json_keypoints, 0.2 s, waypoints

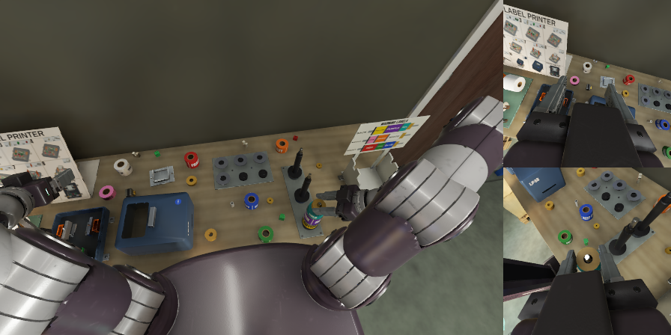R 282 -275 190, 37 64 -68, 87 -50 0, 43. L 385 431 377, 79 8 -61, 9 -100 0, 72. Base. Camera 9 -12 902, 53 -9 -85, -16 -99 0
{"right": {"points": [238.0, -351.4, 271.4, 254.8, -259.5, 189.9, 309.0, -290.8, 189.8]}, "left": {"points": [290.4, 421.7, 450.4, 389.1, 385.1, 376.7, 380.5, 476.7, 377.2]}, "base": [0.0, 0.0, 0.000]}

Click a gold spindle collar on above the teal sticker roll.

{"right": {"points": [241.4, -346.4, 273.2, 260.9, -262.8, 185.7, 303.9, -287.6, 185.7]}, "left": {"points": [290.3, 421.8, 450.3, 389.1, 385.1, 376.7, 380.5, 476.7, 377.1]}}
